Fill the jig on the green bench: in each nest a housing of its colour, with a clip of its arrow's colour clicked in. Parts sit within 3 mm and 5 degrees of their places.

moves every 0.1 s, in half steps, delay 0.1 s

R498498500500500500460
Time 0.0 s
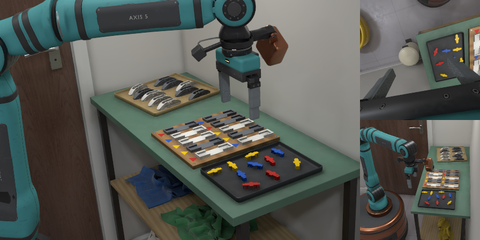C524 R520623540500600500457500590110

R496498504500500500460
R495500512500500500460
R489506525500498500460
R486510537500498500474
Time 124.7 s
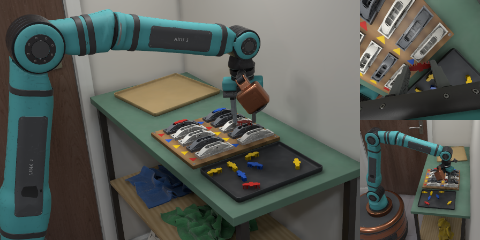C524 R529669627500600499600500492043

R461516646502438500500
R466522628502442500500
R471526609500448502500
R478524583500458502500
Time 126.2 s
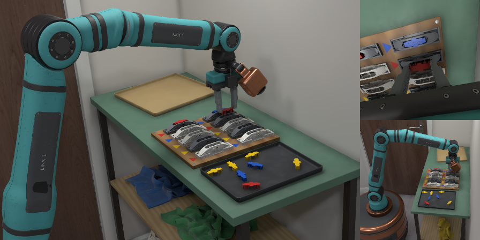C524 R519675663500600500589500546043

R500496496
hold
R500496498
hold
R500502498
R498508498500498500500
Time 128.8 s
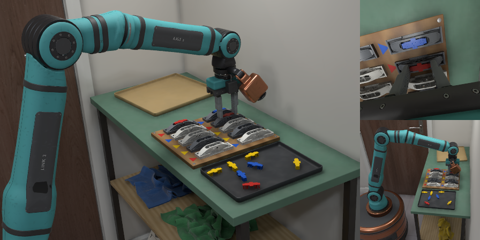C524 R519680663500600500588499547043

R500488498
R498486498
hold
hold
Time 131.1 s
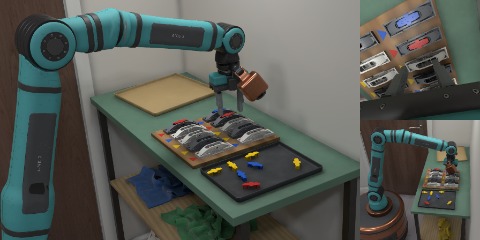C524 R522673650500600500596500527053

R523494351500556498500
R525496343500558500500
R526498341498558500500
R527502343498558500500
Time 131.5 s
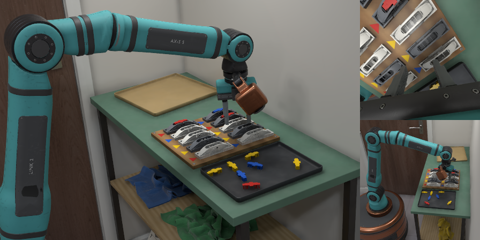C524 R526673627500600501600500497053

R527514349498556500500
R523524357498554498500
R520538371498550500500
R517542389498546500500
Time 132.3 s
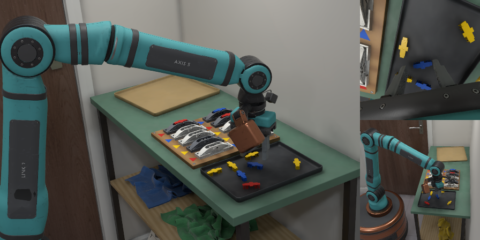C524 R532681590499600500586501448053

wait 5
R498498502
hold
hold
R498506502
R496514504500502498500
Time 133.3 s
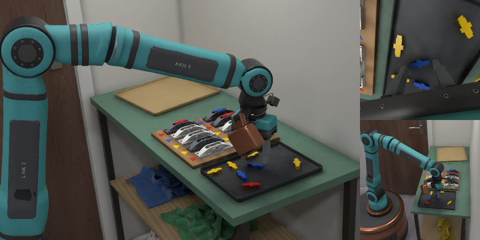C524 R532682589499600500585500447053

R496518502
R496516502
R498510500500500500500
hold
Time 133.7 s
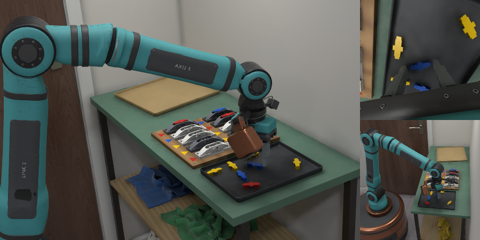C524 R532685589500600500584500446053

hold
R498498500500500500460
R498498500500500500460
R498498500500500500460
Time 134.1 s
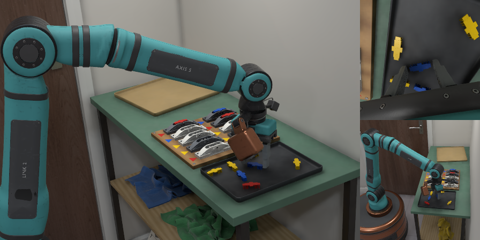C524 R532686589500600500584500446053

R498498500500500500490
R498498500500500500490
R498498500500500500490
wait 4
R496470504500496500500
R490442510500490500500
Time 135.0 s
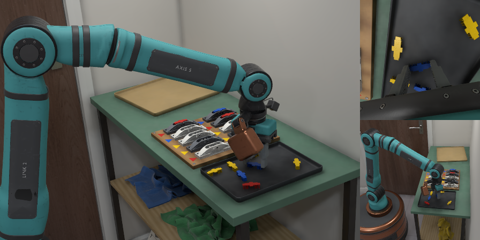C524 R532686589500600500584500446043

R477420527500480498500
R460418548500468500500
R441432573500456500500
R424446594500446500500
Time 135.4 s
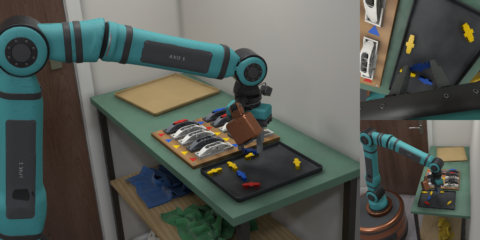C524 R529675594500600500590500456043

R411466612502440500500
R400480623502436500500
R394494631502434500500
R390500635502434500500
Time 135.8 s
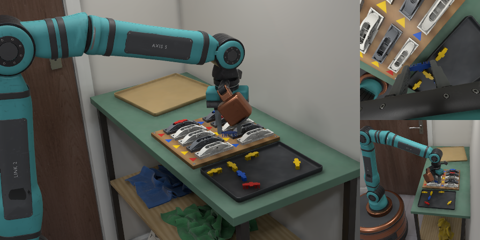C524 R515669611500600499599500487043

R392508635502434500500
R396516629502436500500
R408522619502440502500
R417526602500446502500
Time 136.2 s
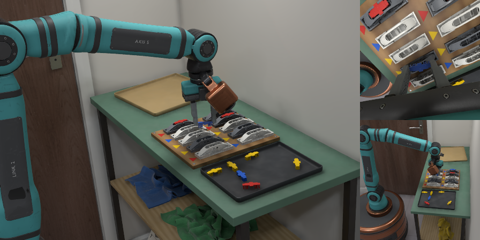C524 R499671632501600500597499523043

R434524581500456502500
R451520558502466500500
R472512535502478500500
hold
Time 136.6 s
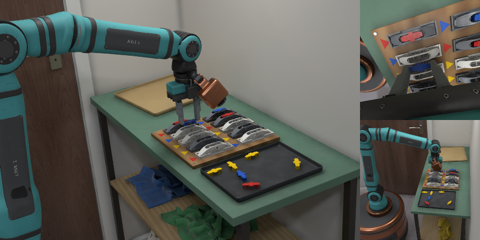C524 R489675645500600499589500545043

hold
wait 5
R500498496
hold
hold
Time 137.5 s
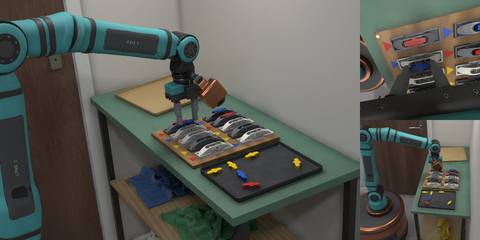C524 R488675646500600500588500548043

hold
hold
R500504498
R500510500
R500516500
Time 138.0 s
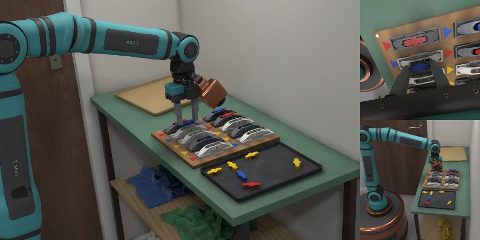C524 R488676646500600500588500548043

R500516500
R498514500
R498510498
R498506498
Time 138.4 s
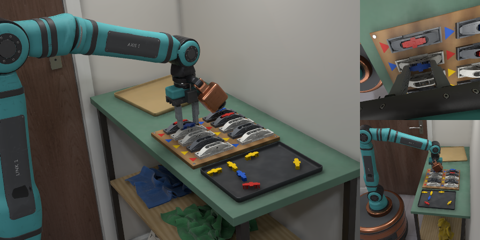C524 R488679646500600500588500548043

hold
R500500498
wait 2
R498516498
R498530498
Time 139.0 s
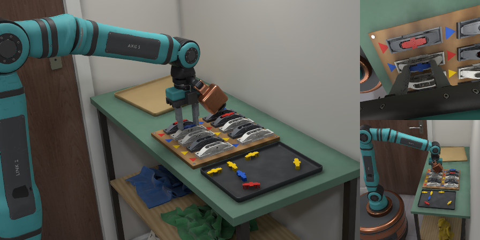C524 R488680646500600500588500548043

R498534498
R498530498
R498510498
R498492498
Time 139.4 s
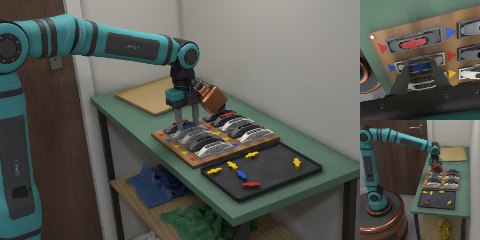C524 R488680646501600500588499548043

R498488498
hold
R498488498
hold
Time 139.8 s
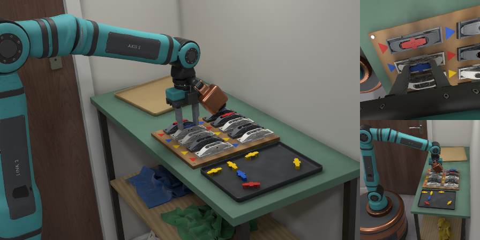C524 R488680646500600500588500548043

hold
hold
hold
R500502498
R500504498
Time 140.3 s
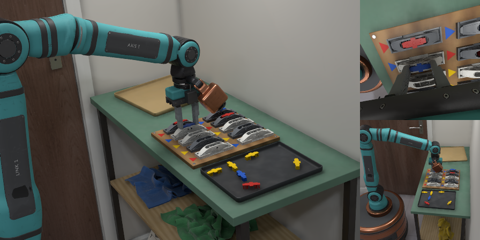C524 R488679646500600500588500548043

R500506498
R498504498500500500510
R498502498
hold
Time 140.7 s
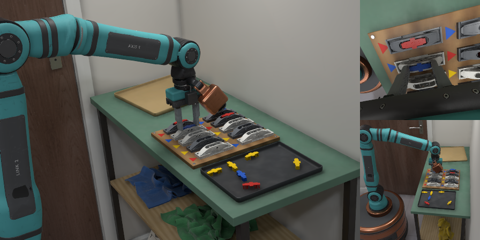C524 R488680646500600500588500548053

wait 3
R502484496
R510472490
R527462473
R546462454500498500500
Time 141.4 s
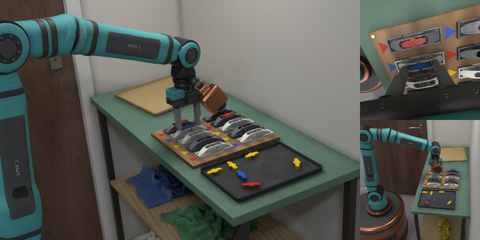C524 R489679645500600500588500548053

R569468431
R588476412500496500500
R603484395500496500500
R615494384500494498500
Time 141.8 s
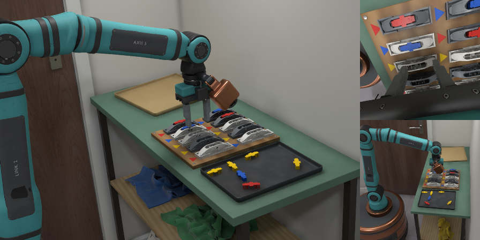C524 R498674637500600500587500549053

R618510380
R617524382500496498500
R609538389498496500500
R597544401498496500500
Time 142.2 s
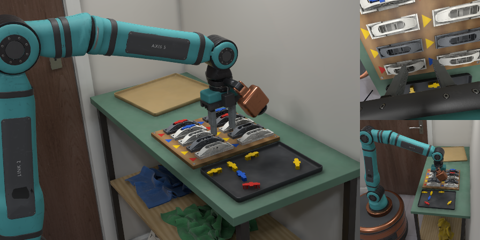C524 R516674619500600501586500551053

R578538420
R557532441
R532518464500498498500
hold
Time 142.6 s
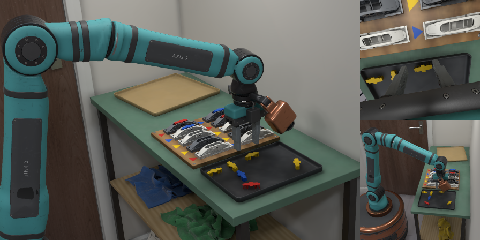C524 R530681605499600500585501553053

hold
hold
hold
hold
hold
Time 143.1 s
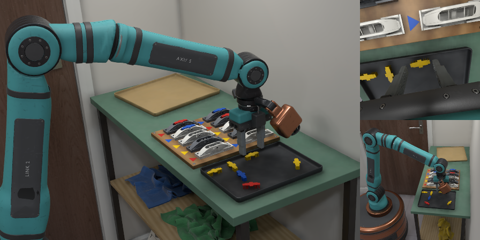C524 R532682603500600500585500553053

hold
R498498502
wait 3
R498506500
R498514500
R498518500
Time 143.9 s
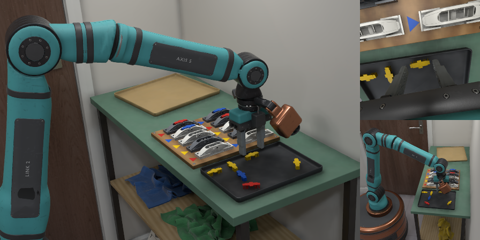C524 R532683603500600500585500553053

R498518500
hold
hold
hold
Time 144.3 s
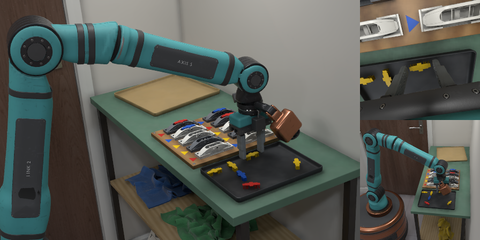C524 R532685603500600500585500553053

R498498500500500500460
R498498500500500500460
R498498500500500500460
R498498500500500500490
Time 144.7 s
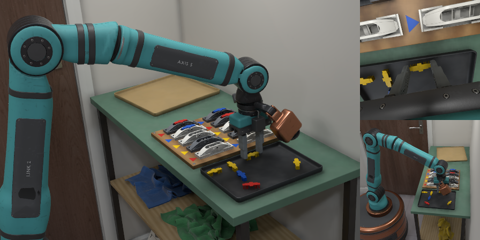C524 R532686603500600500585500553043

R498498500500500500490
R498498500500500500490
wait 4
R498470504
R496442510
R493420528500502498500
R490418551500504500500
R488432579500504500500
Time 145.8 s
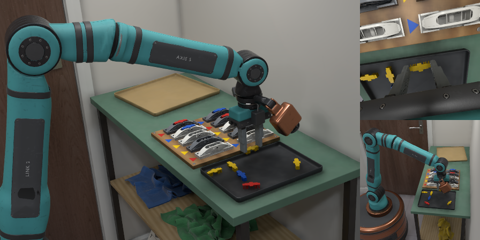C524 R531679605500600500585500553043

R487448601500504500500
R484468617500506500500
R482484627
R478502633500506500500
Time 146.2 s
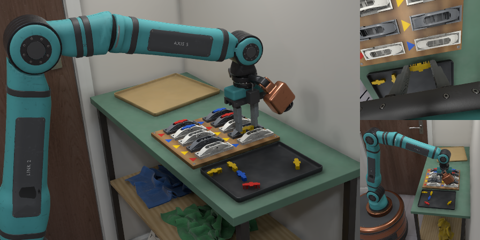C524 R530670619500600500586500551043

R480514631502506500500
R482524623502506500500
R483526609502506500500
R486522587
